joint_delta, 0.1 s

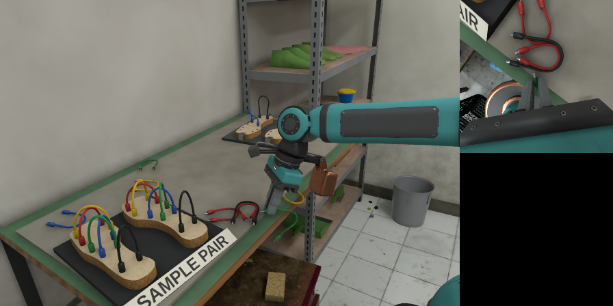R joints 4 -29 129 17 68 123, 415 38 22, 23 25 -94, 76 -65 1, 10. Camera 47 670 490, 56 -73 -39, -81 -58 -6

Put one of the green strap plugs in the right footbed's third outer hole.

R500486502499514504490
